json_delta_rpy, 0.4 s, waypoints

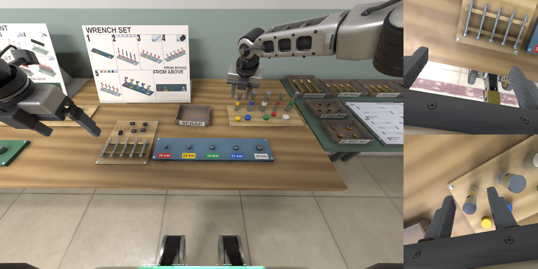R 616 -153 81, 25 -7 -97, -29 -96 0, 44. L 348 314 168, 17 0 -99, -1 -100 0, 110. Base. Head 0 50. Camera 117 0 430, 64 0 -77, 0 -100 0

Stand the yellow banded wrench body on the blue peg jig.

{"right": {"position": {"x": -0.2, "y": -0.1, "z": -0.6}, "rotation": {"roll": 0.0, "pitch": 0.0, "yaw": 0.6}, "grip": 0.04}, "left": {"position": {"x": -0.1, "y": 0.0, "z": 0.0}}}
